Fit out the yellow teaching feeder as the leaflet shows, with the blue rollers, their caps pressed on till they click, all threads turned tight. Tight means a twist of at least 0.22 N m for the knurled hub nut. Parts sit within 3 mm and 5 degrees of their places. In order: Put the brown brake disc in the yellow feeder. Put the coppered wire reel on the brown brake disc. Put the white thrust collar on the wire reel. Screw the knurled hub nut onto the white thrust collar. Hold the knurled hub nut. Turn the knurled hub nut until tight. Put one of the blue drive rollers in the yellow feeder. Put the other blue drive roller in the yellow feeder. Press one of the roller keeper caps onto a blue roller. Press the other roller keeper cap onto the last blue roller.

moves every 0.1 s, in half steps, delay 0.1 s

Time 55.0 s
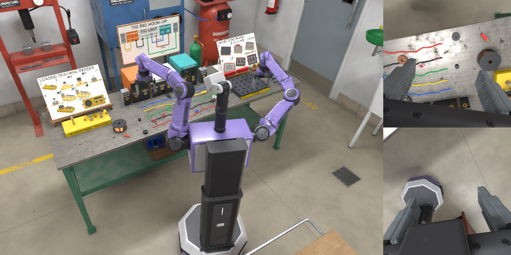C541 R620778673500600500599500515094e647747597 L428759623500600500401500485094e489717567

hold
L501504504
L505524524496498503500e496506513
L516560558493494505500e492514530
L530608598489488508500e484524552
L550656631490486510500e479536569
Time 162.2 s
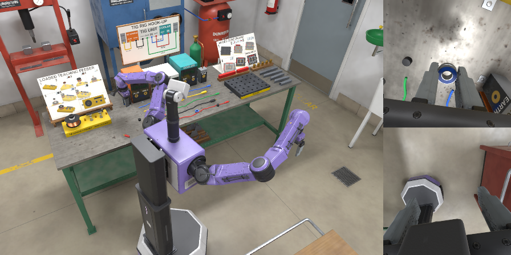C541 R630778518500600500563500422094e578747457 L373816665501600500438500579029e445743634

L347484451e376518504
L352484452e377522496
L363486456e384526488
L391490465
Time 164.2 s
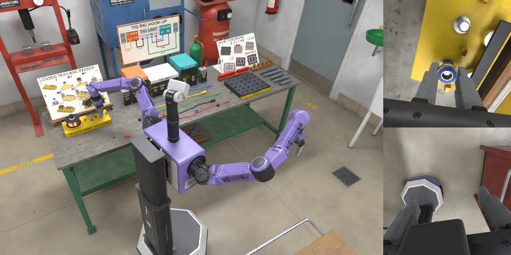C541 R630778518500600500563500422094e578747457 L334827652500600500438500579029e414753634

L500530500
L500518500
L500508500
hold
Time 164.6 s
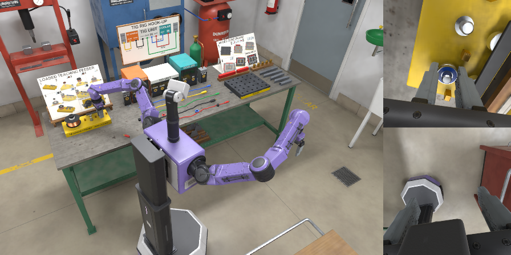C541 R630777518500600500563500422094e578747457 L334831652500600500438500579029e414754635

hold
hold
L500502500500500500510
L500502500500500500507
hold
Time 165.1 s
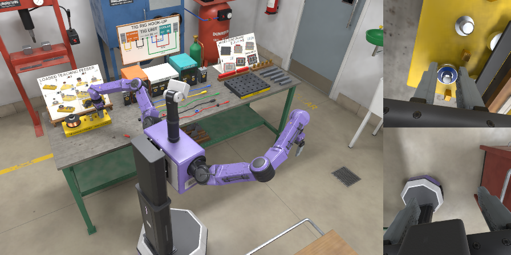C541 R630778518500600500563500422094e578747457 L334831652500600500438500579039e414755635

hold
L500490500
L500474500
L512458510
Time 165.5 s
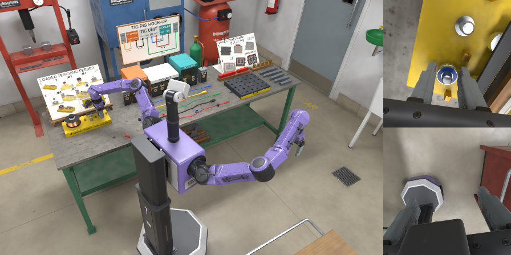C541 R630778518500600500563500422094e578747457 L334830652500600500438500579036e414754634

L536446528500502500500
L569450551
L598466572e582472510
L618484583498502500507e593480514
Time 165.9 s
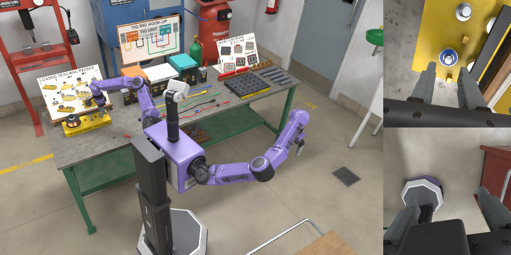C541 R630777518500600500563500422094e578747457 L342822657500600501439499579036e422748635

L629498585498504500500e596486512
L634502579500504498514e595486506
L637506575500504498500e594488500
L640506568e591492496
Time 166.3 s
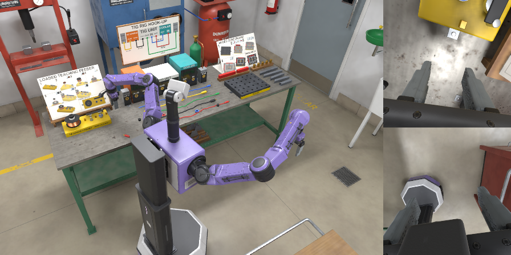C541 R630777518500600500563500422094e578747457 L363821672499600500441500580050e439746636

L641508566500504498500e590494490
L644508559e589498486
L645510555500504498500e586498481
L648510548e585500477
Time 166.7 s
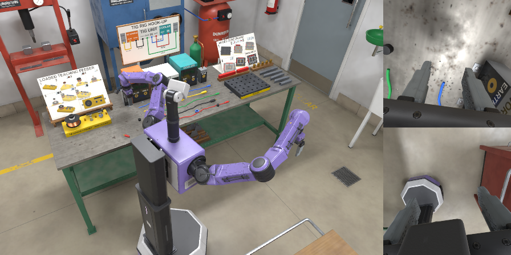C541 R630778518500600500563500422094e578747457 L388822683500600500442500582050e455746634

L649510542500504500500e582502473
L652510535e580502470
L653512529500504498500e577504466
L653514521500504498500e572504463
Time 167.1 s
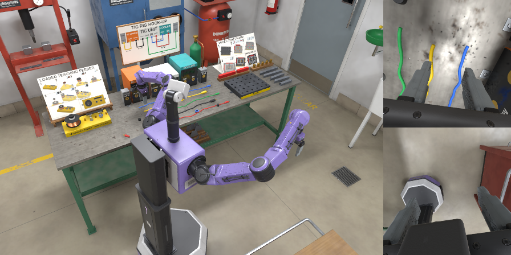C541 R630778518500600500563500422094e578747457 L414824690499600500444499583050e470746629

L652514515500504498500e570508462
L653512510e567508458
L654512504500504498500e565510457
L655512498e560510453
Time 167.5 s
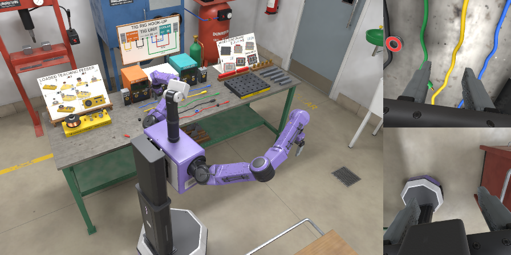C541 R630778518500600500563500422094e578747457 L441827693499600500445500584050e482748622

L653514492500504498500e558512452
L652514486e553512451
L651514480500504500500e549512451
L652514476500504500500e547514450
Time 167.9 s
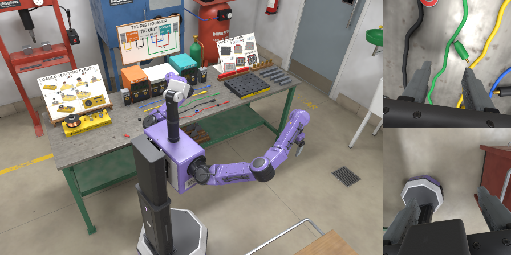C541 R630777518500600500563500422094e578747457 L468829692500600500447500585050e492750614

L651514470e543516451
L646514467500504498500e538516454
L640514464e527508460
L618510466e513496473
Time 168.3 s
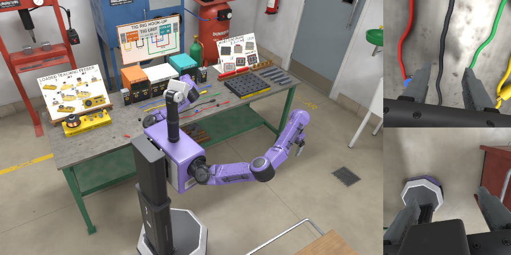C541 R630778518500600500563500422094e578747457 L494832687499600500449499586050e499753605

L586508473e501486484
L552504484e495484495
L525502493
hold
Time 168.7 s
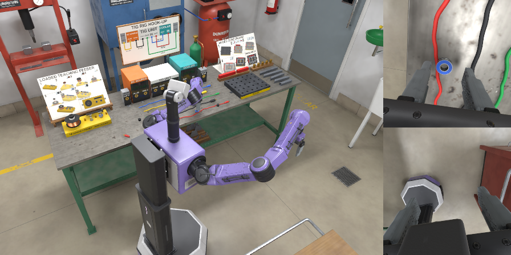C541 R630778518500600500563500422094e578747457 L509833682500600500449500586050e499751603

L500500500500502500500
hold
hold
hold
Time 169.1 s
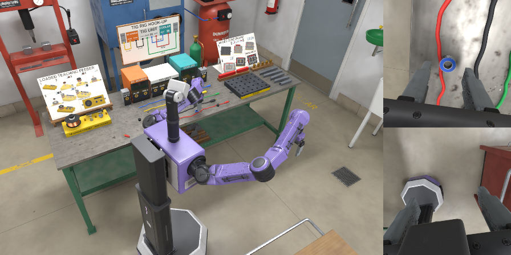C541 R630778518500600500563500422094e578747457 L509833682500600500450500587050e499751603

L500510502
L500520502e496502511
L500534502e493504516
L500538502
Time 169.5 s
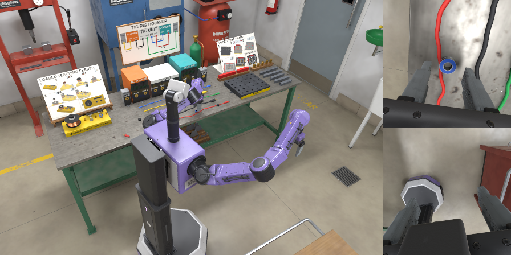C541 R630778518500600500563500422094e578747457 L509836682500600500450500587050e499751605

L500538502
L498532500
hold
hold
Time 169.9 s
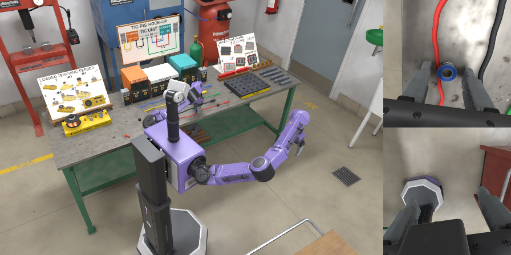C541 R630778518500600500563500422094e578747457 L509842683500600500450500587050e499753606

L500502500
L500500500500500500460
L500500500500500500460
L500500500500500500460
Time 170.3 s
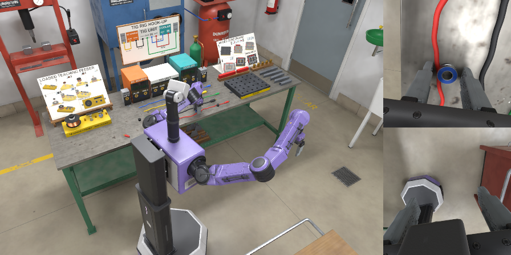C541 R630778518500600500563500422094e578747457 L509842683500600500450500587029e499753606

L500500500500500500490
L500500500500500500490
L500500500500500500490
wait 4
L500484500
L494468501500496500500
L464450501500482500500
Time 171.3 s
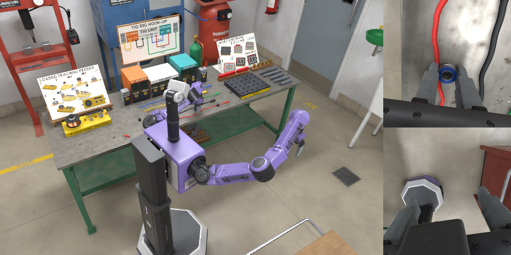C541 R630778518500600500563500422094e578747457 L509840683500600500450500586029e498752606

L425446501500464500500
L386450500500446498500e478458494
L364460501500434500500e476464501
L353470497498428500500e475470507
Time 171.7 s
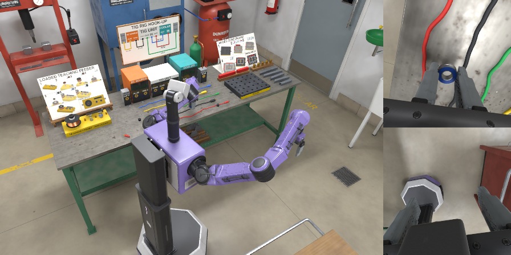C541 R630777518500600500563500422094e578747457 L493831683501600501428500570029e495745605

L350476495498426500500e470472514
L350478493498426500500e469476518
L349478491500426502500e465478521
L349480487498426502500e464482525
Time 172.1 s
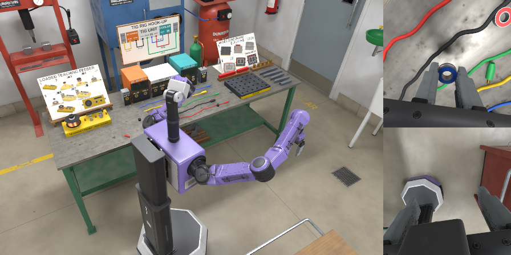C541 R630778518500600500563500422094e578747457 L467827682501600500405501532029e489740608

L350480485500424502500e461484530
L350482483500424500500e458488535
L350482483500424500500e454490538
L349482479498424500500e449494543
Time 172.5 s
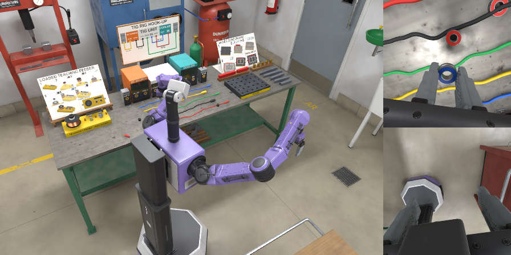C541 R630778518500600500563500422094e578747457 L441824679501600500401501486029e482738613

L351482479498424502500e445494543
L350484475498424502500e441496544
L352484472500424502500e435500543
L351484470500424502500e431502542
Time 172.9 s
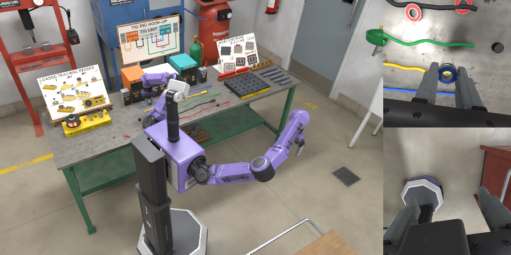C541 R630778518500600500563500422094e578747457 L415821675501600500418500443029e471737621

L353484468500424502500e425506541
L353484466500424502500e418506541
L354486464500424502500e414510538
L354486462500424502500e409512534
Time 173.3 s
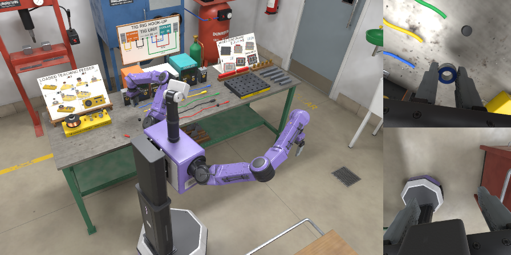C541 R630777518500600500563500422094e578747457 L389819669501600500452500412029e457737628

L355486459500424502500e404516529
L355484455500424500500e399518524
L356486453500424500500
L356486451500424502500
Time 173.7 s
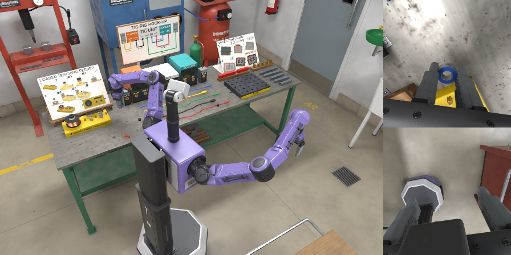C541 R630778518500600500563500422094e578747457 L364816661501600500496500400029e439740632

L356486451500424502500
L357486449500424502500e387534496
L359486446500424502500
L365488445500426502500
